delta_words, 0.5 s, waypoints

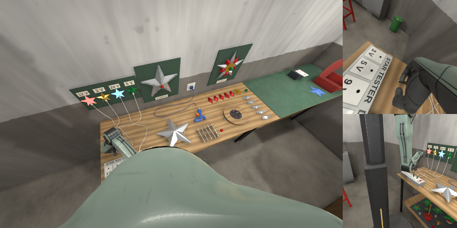R -405 852 252, 20 97 10, -97 21 -15, 10, tips 22 36 128, 24 77 131, 8 52 89, -13 48 80. Base. Camera 916, 0 83 56, 100 0 0

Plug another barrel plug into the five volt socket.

R left 60 down 45 away 42 tipnear 23 ccw 16 tipleft 5t500500500i500501499m500500500r500500500
